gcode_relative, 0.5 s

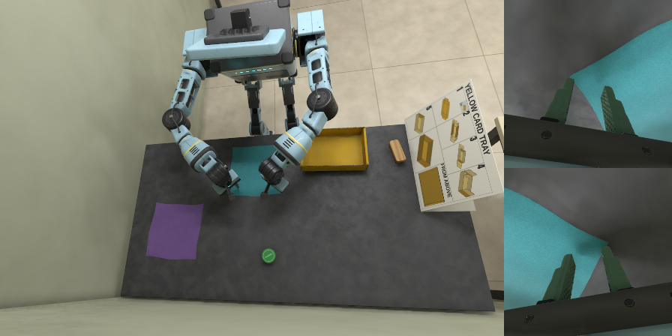R 637 -137 838, 0 1 -100, 64 -77 -1, 36. L 637 68 843, 1 0 -100, -64 -77 0, 37. Base. Camera 1005 218 2036, -36 -20 -91, -2 98 -21

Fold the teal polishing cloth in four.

T1 G91 G1 X-1.0 Y0.5 Z-8.0
T2 G91 G1 X-2.4 Y0.7 Z-7.9
